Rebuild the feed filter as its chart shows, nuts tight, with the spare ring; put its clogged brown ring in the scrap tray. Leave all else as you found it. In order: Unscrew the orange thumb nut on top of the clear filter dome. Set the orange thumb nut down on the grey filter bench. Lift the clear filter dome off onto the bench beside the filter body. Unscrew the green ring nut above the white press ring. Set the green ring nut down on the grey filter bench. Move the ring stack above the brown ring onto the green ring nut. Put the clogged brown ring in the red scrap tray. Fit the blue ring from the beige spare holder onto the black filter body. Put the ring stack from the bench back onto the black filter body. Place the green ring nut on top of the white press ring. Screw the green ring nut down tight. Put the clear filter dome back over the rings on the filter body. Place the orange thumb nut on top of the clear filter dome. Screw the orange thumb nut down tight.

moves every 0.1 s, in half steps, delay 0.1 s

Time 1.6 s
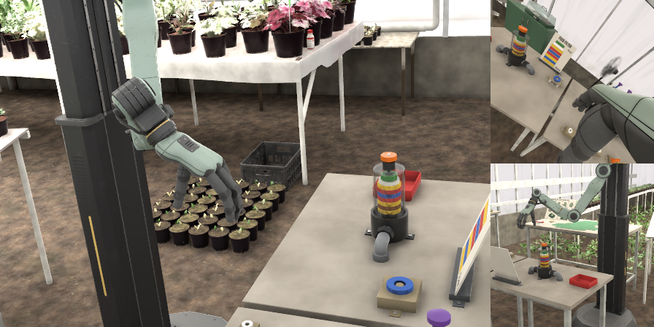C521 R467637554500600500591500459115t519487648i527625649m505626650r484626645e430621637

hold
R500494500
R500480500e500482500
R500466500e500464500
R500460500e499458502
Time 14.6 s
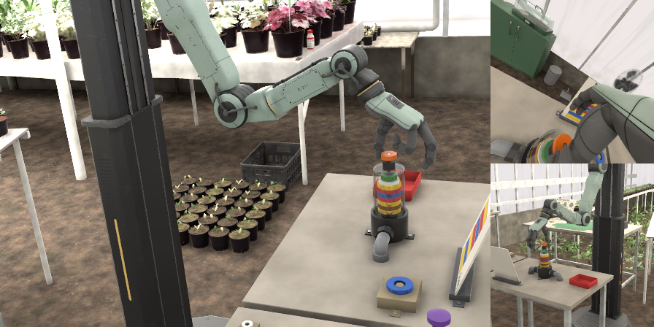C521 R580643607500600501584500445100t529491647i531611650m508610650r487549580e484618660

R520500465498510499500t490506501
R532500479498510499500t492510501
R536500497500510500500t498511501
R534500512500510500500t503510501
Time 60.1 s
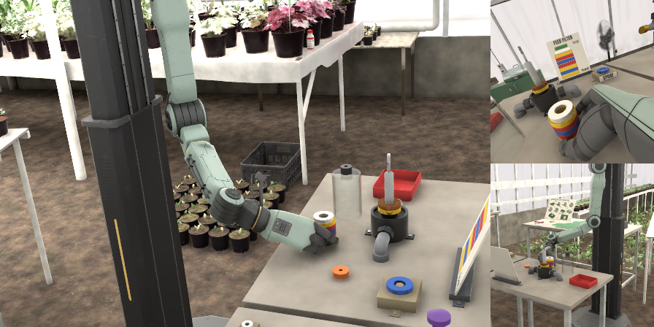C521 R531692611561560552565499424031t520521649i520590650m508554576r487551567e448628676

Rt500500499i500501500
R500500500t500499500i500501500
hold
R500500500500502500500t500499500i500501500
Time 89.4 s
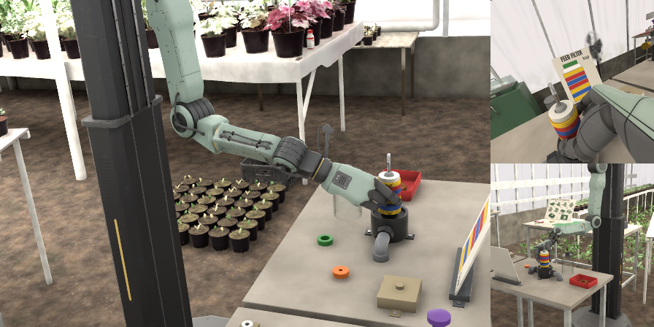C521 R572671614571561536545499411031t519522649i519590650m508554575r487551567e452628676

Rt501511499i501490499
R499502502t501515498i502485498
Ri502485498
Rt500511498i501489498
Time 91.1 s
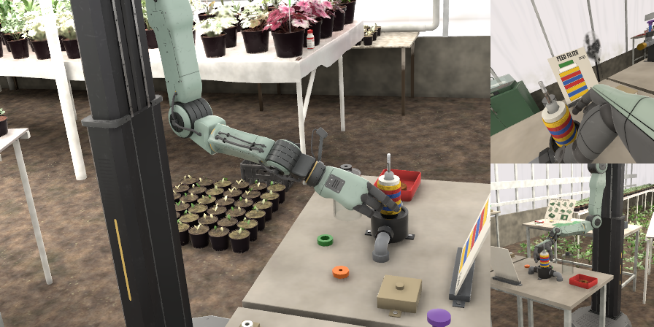C521 R566671611570562535545499411053t520507649i520605650m508553587r487549577e450628678

R471498495490482517500
R475500500488478521500
R474502501485476523500m500500501
R471504502482476524500
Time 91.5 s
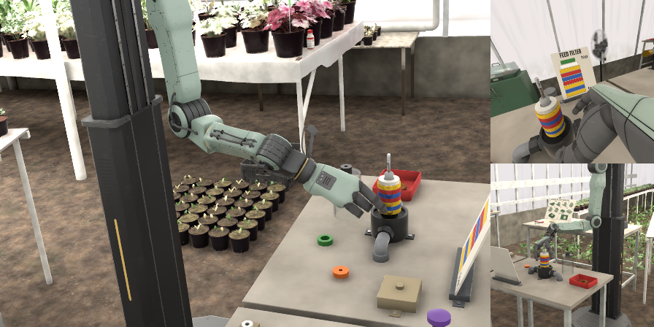C521 R558671609557573538556499417054t519507649i520605650m508553589r487548580e451628677

R471506502483476522500
R473510503483476522500
R475512504481476521500
R474514506480476519500
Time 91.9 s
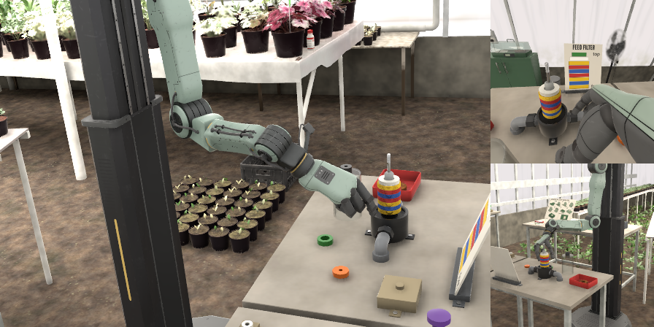C521 R551673610537586536570500429054t519507649i520605650m508553590r487548580e452628675

R471514507479476518500
R471516507477476517500
R471516507477476517500
R471516507477476517500
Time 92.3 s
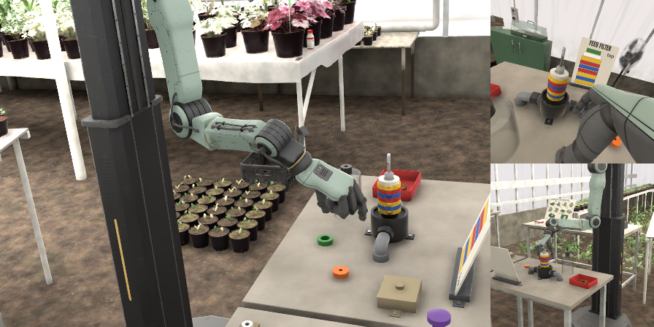C521 R544676611518595525582499443054t519507649i520605650m508553590r487548580e451628676

R471516507476476514500
R471516507475476511500
R473516508478478511500
R480510507484484507500
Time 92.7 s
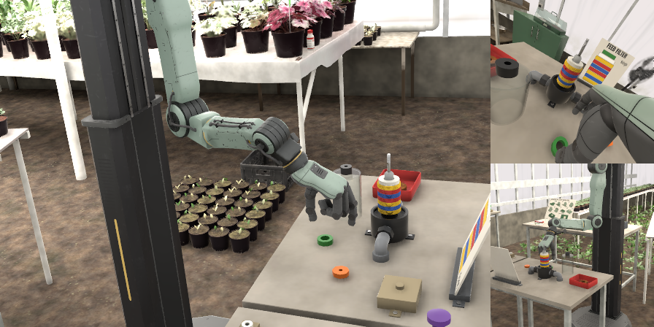C521 R536680611505599509591499459054t519507649i520605650m508553590r487548580e448628679

R486508504488490505500
R495504502
hold
hold
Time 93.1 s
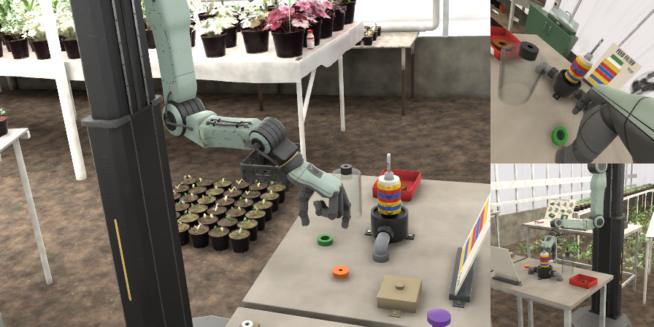C521 R533682612500600500594500467054t519507649i520605650m508553590r487548580e446628682

Rt500499500i500501500
Rt500495500i502506500m499501513
Rt500489500i506513500m498511537
Rt500484499i508513500m499545554
Rt501486498i507512499m501569543
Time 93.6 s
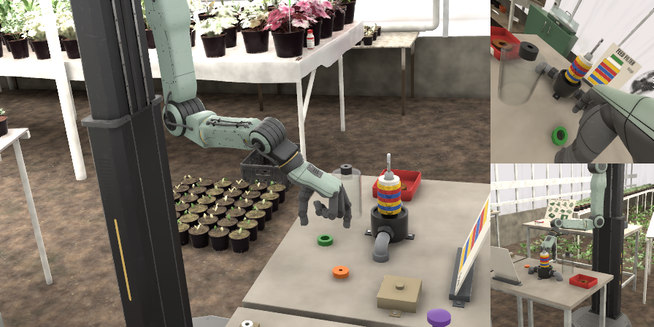C521 R533682612500600500594500467063t519501649i522612650m507554607r487548580e446628682

Ri505507499m502558520
Rt500497499i503504499m501527501
Rm500509499
hold
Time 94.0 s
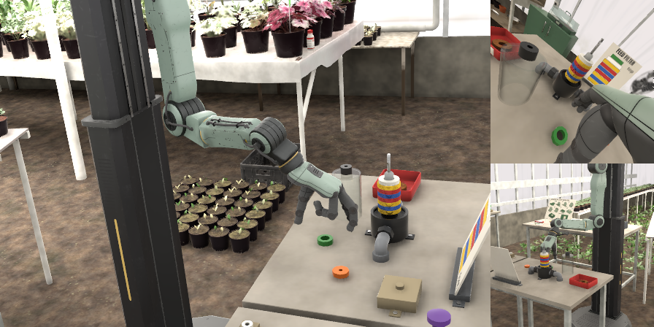C521 R533682612500600500594500467115t520487647i530625649m508622650r487548580e446628682

hold
hold
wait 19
R498510499t500506501i500499500m500499500
R498524499t500510501i500496500m500495500
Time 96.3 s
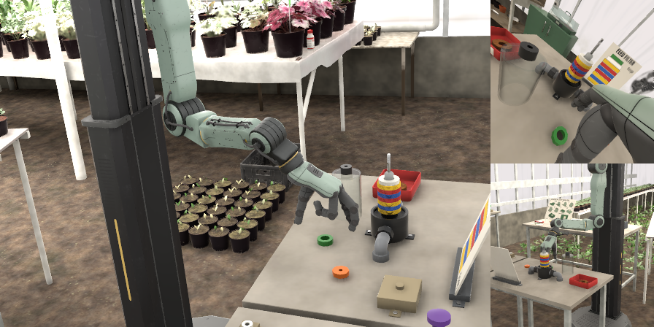C521 R533682612500600500594500467115t519487647i530623650m508625650r487548580e446628682

R497538501t500512501i500493500m500492500
R498544499t500511500i501494499m500490500
R498538499t500510500i501495498m500490500
R500526500t500510500i500495499m500489500
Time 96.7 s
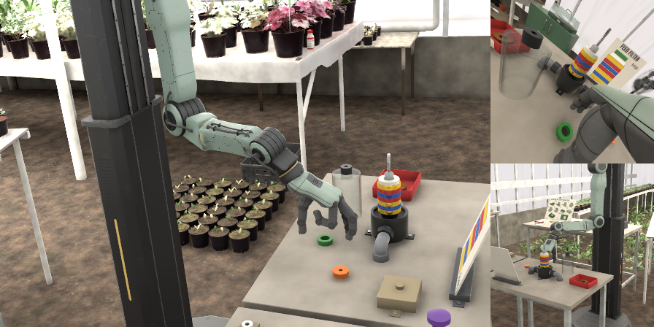C521 R533690612500600500594500467096t519501649i530614651m508617650r487548580e446628682

R499514502t500511500i500493499m500489500
Rt500511500i500490500m500489500
Rt500511500i500489500m500489500
R500502500t500510500i500489500m501489500
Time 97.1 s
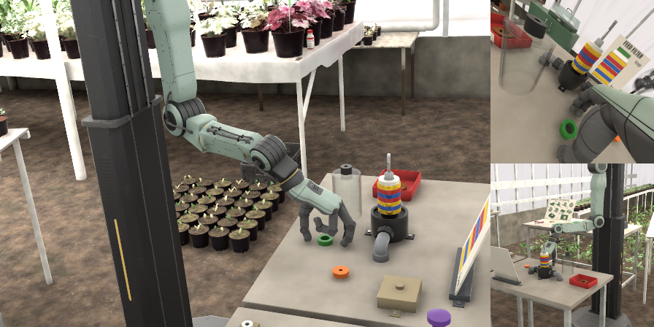C521 R532693612501600500594500467072t519513649i531605650m508604650r487548580e446628682

Rt500509500i500490500m501489500
Rt500509500i500490500m500489500
Rt500509500i500489500m500489500
Rt500510500i500489500m500490500
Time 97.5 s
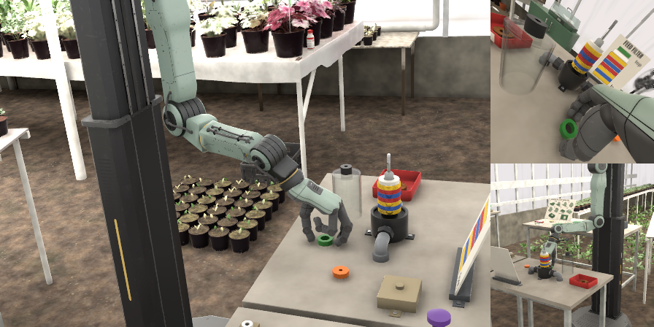C521 R532693612500600500594500467049t519522649i531591650m508589650r487548580e446628682

Rt500509500i500495500m500495500
Rt501504500i500495500m500497500
Rt501505498i500497499m500497499
R500502500t502516496i499492498m499492497r500500497
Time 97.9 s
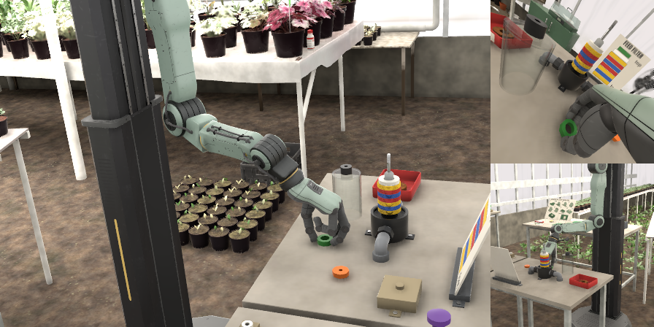C521 R532693612500600500594500467034t519528649i531581650m508581650r487548580e446628682

R500488500t503527492i498488497m499488495r500500496
R502466501500498500500t503529491i498487496m499487495
R513440505500492500500t503529491i498485496m500486495r500500496
R526422510500484500500
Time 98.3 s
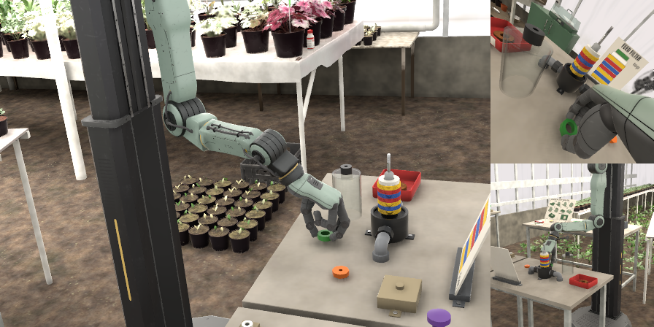C521 R533688612500600500595500468030t520531648i531581650m508579649r487548576e446628682

R539414513500476500500t502528492r500500497
R548410516500470500500t502527492i498486496r500501497
R552408518502468501500t502525493i498487497m499488496r500501497
R551406519502468501500t501523494i498488497m499489496r500501497
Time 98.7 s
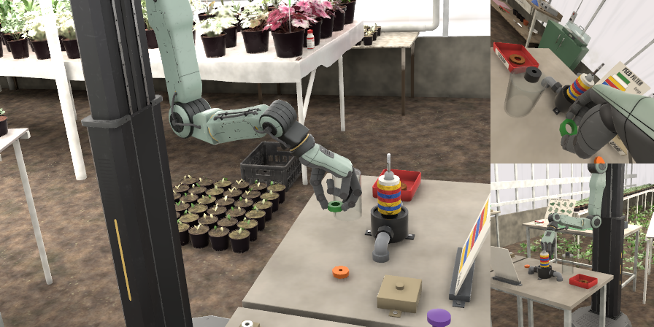C521 R542669615500600499599500487030t520531648i531580650m508579649r487549571e451628677

R551406519502468501500t501521494i498489497r500501497
R552408518502468501500t501520495m500490497
R554412514501466498500t501519495i499490497m500491497r500502498
R557416509501464498500
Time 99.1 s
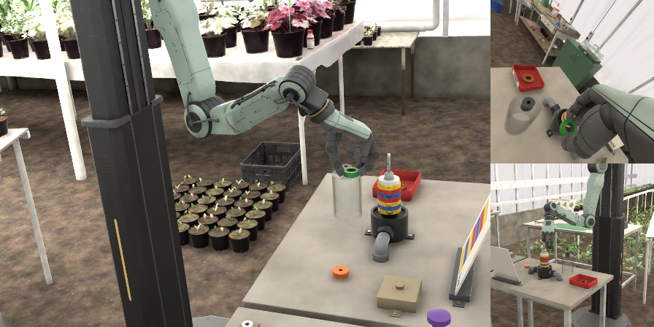C521 R553649619500600499599500511031t519530648i530580650m508579650r487550568e463625666

R559430501502464501500
R560448490502464501500
R557470479503466499500
R551488474501468498500
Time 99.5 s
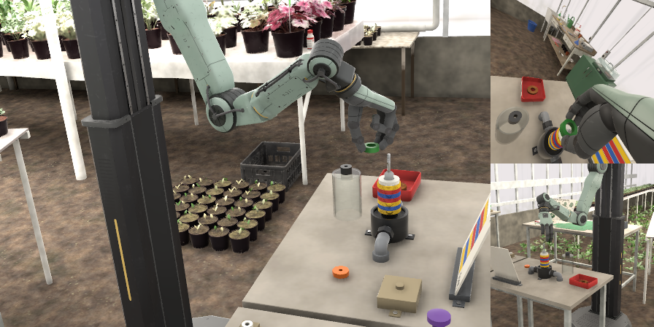C521 R566635619500600500593500538031t519530648i531580650m508579650r487552567e479618654

R540500474500476500500
R527504481500486500500
R512502491501494498500
R501500498499498497500
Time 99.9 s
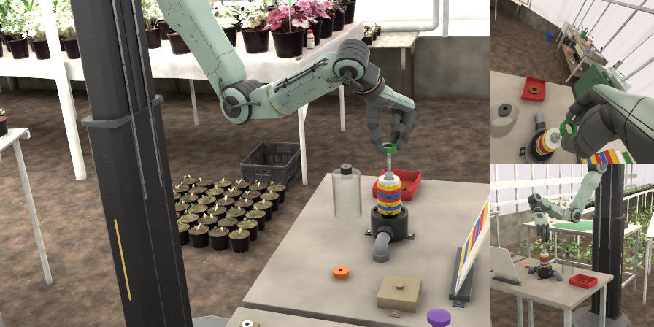C521 R573635614499600500585500552031t519530648i531580650m508579650r487552567e489611645

hold
R500500500
R502502501
R502516501
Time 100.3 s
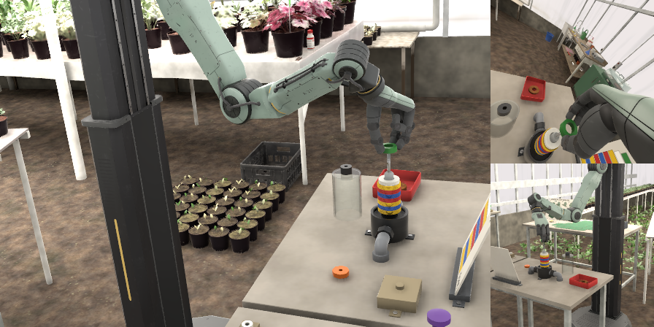C521 R573635614500600500585500552031t519530648i531580650m508579650r487552567e489611645

R501534503
R499550502
R500556500
R500548500
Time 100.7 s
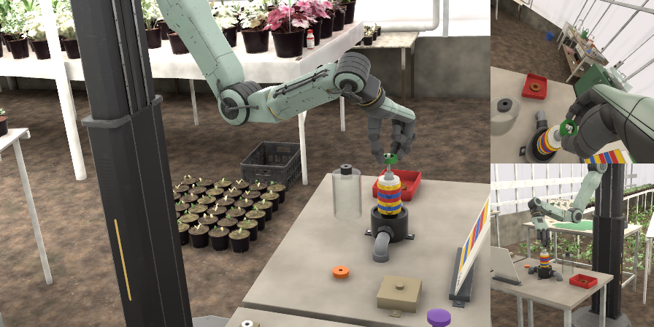C521 R574644614500600500585500552031t519530648i531580650m508579650r487552567e488612647

R500534500
R500526500
R498522499500506500500
R500512500500534500500
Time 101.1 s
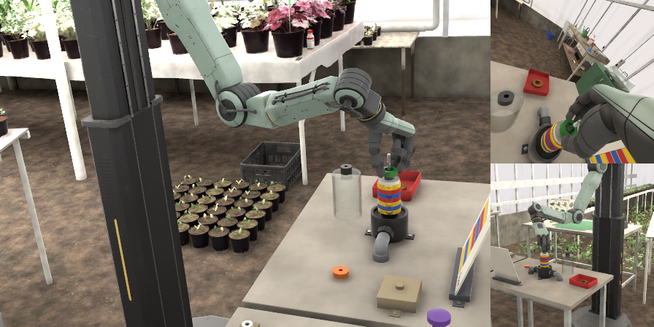C521 R574651614500600500586500552031t519530648i531580650m508579650r487552567e486613648

R499504502500564500500
R499502502500576500500t501521495i498490498m500490497
R500502500500574500500m500490496
R502502501498572499500
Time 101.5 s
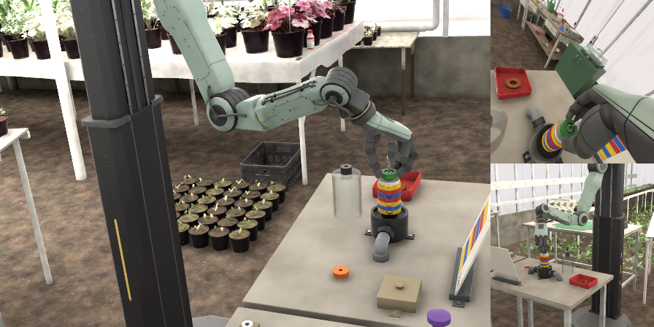C521 R573652614500600501600500509031t518530648i531580650m508579650r487552567e480618655

R500502500498562499500t503520495
R500502500500534500500t503520495m500491497
Rt503519495i499491497
hold
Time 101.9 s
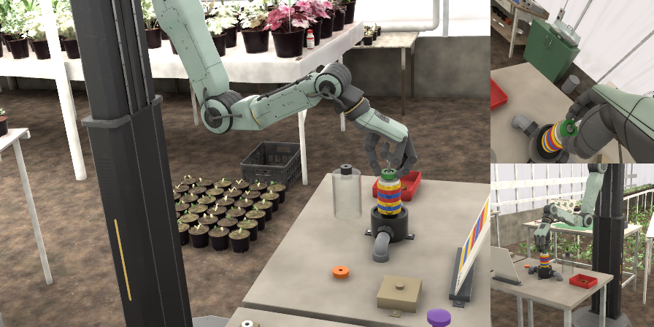C521 R574652614501600501597500474031t517530648i531579650m508579649r487552567e475622663

hold
Rt502512498i499495499m500494498
R500502500499498502500t500503500i499499500m500499500
R500502500499500502500t500499500i499500500m500501500
R500502500500502500500i500501500
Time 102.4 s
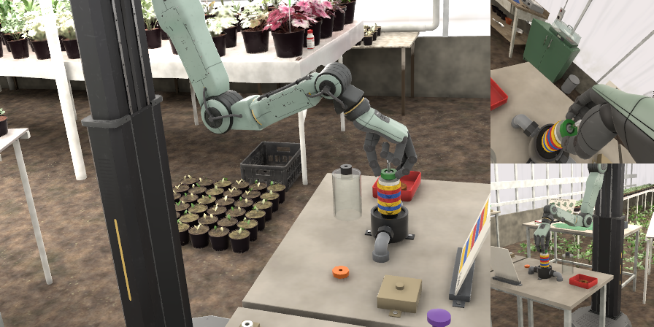C521 R574652614500600500597500474032t518529649i531580650m508579650r487552567e475622662

Rt500499500m500501500
Ri500501500m500501500
R498502499t500497500i500504500m500504500
R502502501t501494500i500509500m500510500r500498504
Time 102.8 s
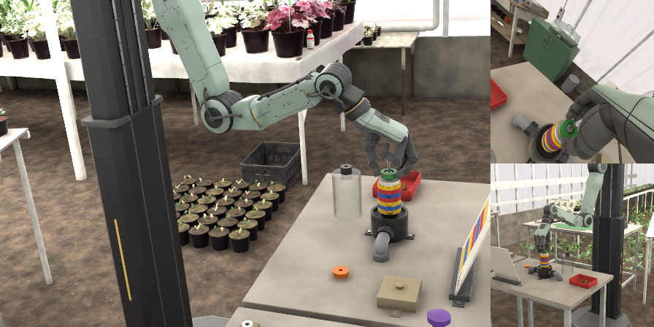C521 R574652614500600500596500474035t517527649i531581650m508581650r487552567e475622663

R512502511t501491500i500512500m500511500r500498506
R526500524t502490500i500511500m500511500r500499506
R537498523t501490500i500510500m500510500r500499507
R546498512t501490500i500510500m500511500r500499506
